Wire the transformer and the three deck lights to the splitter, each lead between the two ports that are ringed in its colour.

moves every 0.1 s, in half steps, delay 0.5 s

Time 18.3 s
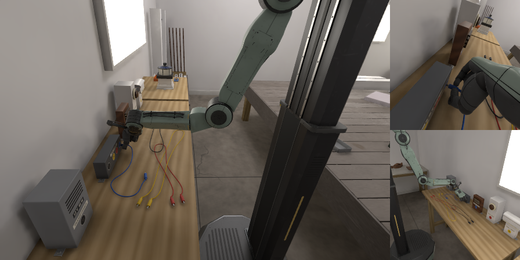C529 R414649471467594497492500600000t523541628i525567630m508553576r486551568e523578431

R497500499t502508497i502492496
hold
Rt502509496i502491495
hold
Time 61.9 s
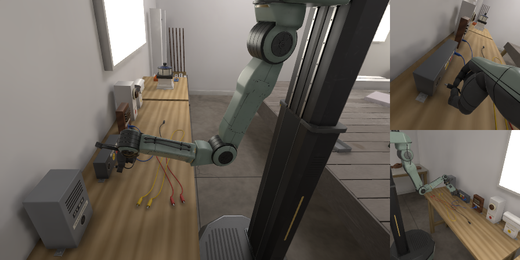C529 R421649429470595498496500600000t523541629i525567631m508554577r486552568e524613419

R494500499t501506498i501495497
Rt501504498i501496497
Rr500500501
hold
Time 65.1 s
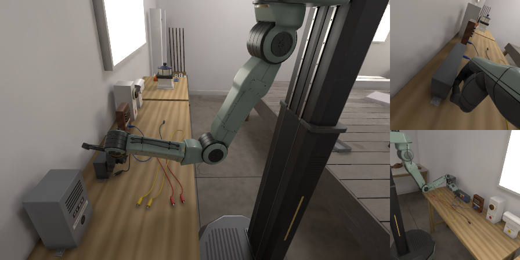C529 R413648427470595498495500600000t522549627i526560630m508555574r486553566e518610417

Rm500498506r500499505
R503500501t500502499i500498499m500498509r500498507
R523498501t502512494i502488493
R543500502t502516491i502485490m500500502r500500502
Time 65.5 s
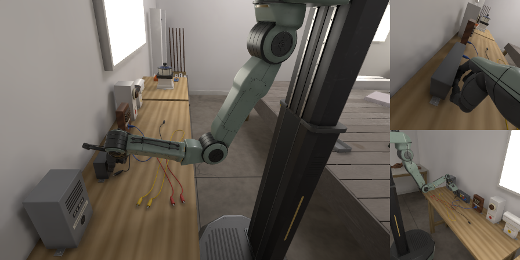C529 R414648427470595498496500600000t522548626i529561629m508555571r487552564e518610417

R552502506t502511495i503490494m500501497r500501498
R554500504t501506497i502495497m500500497r500501497
R554500502t500501500i501500500m500500497
R553502500500494500500t500496501i501504501m500501497r500501497
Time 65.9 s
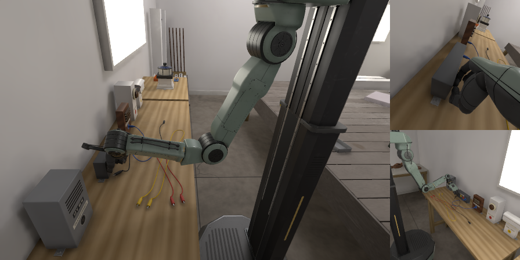C529 R414648427470595498495500600000t522546626i527563629m508553578r487551569e520611417

R540506487500478500500i500504501m500501500r499500500
R527510472501462502500t500497501i500502501m500500503r500499502
R516512463499452503500t500503499i500497499m500499506r500498505
R511512459498448504500t501508497i501492496m500499503r500499503
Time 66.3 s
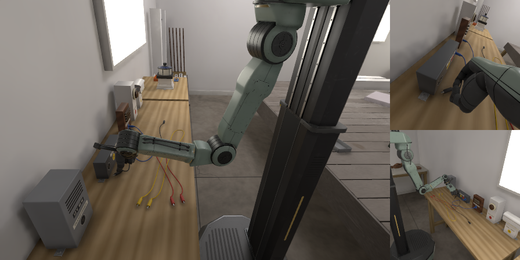C529 R425648427470595498495500600000t522548626i526561629m508554576r487551568e531614419

R509512460498448504500t500499501i499501501m500499512r500498511
R507512461498448504500t500499502r500498509
R506516467497456502500i498503502
R505522475497466502500t500501502i499500501
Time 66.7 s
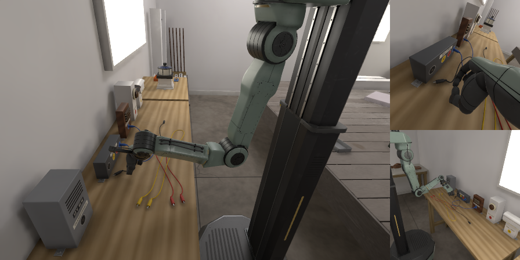C529 R433650423470595493475500597000t522545627i527565630m508554577r486551568e544617423

R503526486498482501500t500502501
R499526496498494501500t500503500i500499500
R500516500t501502498i501497498m500500499r500500499
R501506502t501505496i501493496m500499496r500500497
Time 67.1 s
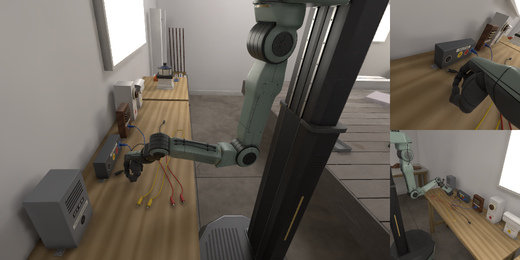C529 R435652414474594480440500580000t522546627i526565630m508552589r486548579e554618426

Rt501508496i501491495r500500496
Rt500503499i500496498m500500496
Rt500499500i500501500m500500496r500500496
Rm500500496
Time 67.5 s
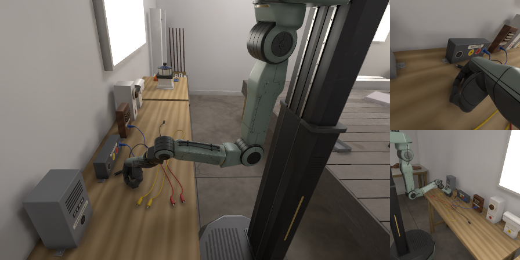C529 R436658411476594476431500572000t522548629i525565631m508553590r486548580e556618426

Rt500498500i500501500
Rt500494501i499506501m500500501r500500501
Rt500487503i498514501m500499504r500500505
Rt500485501i498517500m500498505r500500506
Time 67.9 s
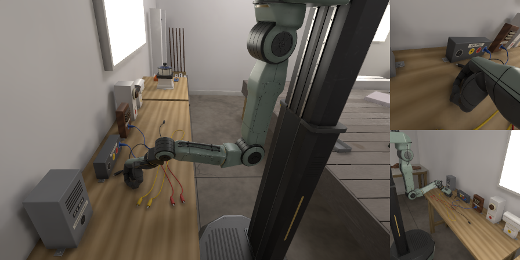C529 R436658411475594476431500572000t522548627i525563630m508552585r486548575e557618426

Rm500499504r500500505
Rm499502504
hold
Rt501500500
